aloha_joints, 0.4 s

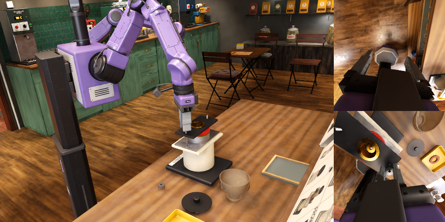R joints 150 6 -73 124 53 -56 -65, 200 -567 216, 0 0 -100, -33 -94 0, 23. L joints 130 -7 29 64 5 -82 55, 586 35 254, 0 0 -100, 0 -100 0, 94. Torso joints 774. Base. Camera -286 -1295 633, 46 80 -38, 85 -52 -8
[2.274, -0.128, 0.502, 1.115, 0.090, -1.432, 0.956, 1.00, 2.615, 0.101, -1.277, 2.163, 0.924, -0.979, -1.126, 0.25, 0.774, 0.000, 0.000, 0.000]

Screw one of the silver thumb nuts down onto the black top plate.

[2.275, -0.128, 0.503, 1.117, 0.089, -1.431, 0.956, 1.00, 2.610, 0.126, -1.262, 2.167, 0.927, -0.941, -1.149, 0.00, 0.774, 0.000, 0.000, 0.000]
